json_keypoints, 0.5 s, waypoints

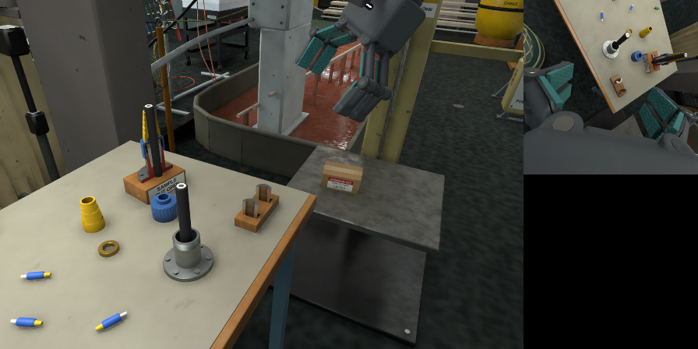R 633 -392 351, 37 31 -87, 89 -38 24, 112. Camera 346 19 513, 60 -60 -53, -69 -72 4
{"arm": {"points": [588.2, -429.9, 455.7, 573.6, -367.4, 334.7, 691.5, -417.0, 366.8]}}

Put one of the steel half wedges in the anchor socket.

{"arm": {"points": [751.5, -456.5, 331.2, 682.3, -418.1, 219.5, 813.0, -400.4, 222.4]}}
